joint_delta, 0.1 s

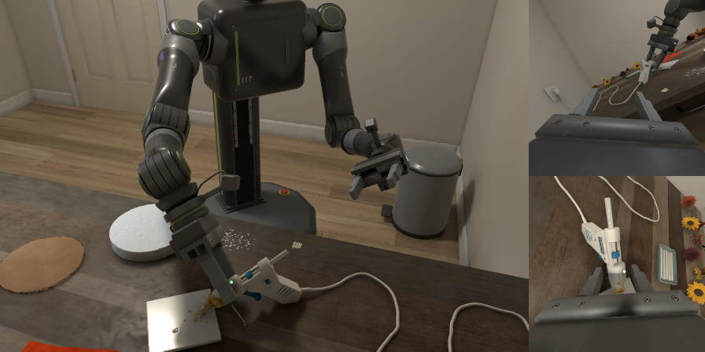R joints 65 34 35 46 -68 -82, 818 -399 53, 64 24 -73, 74 -45 50, 52. L joints 41 -8 72 69 -37 84, 730 -61 89, 65 -75 11, -60 -60 -53, 68. Torso joints 486. Camera 1280 -561 566, -76 37 -53, 44 90 -1

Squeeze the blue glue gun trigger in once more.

R502500499500500500500
